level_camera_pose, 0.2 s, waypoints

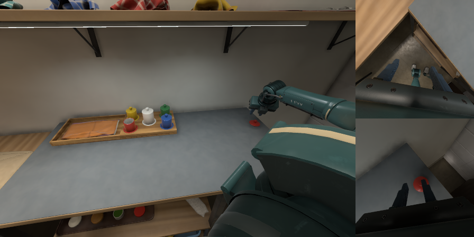R 414 405 612, 16 85 51, 96 -1 -29, 34. L -437 347 41, -9 99 10, 74 0 67, 80. Base. Head -42 36. Camera 486, 0 59 81, 100 0 0
R604601403516585551596499471034 L391587260491599510574500567080 B500500500 E500500

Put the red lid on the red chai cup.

R606606403518585550595498470034
